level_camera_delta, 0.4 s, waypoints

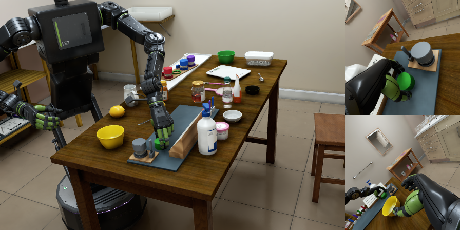R -514 601 1272, 96 25 15, 16 0 -99, 66, tips 15 6 125, 21 87 125, 4 87 125, -12 87 122, -28 88 109. L -109 727 1225, 0 100 1, -35 -1 94, 62, tips 15 -8 124, 23 -86 126, 6 -85 125, -10 -40 66, -22 -39 60. Base. Camera 1514, -4 45 89, 100 9 0

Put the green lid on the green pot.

R500500500500500500501t500500500i500500501m500500500r500500500l500501500 L500501500500500500494t500495500i500504500m500505500r500500500l500501500 B500500500
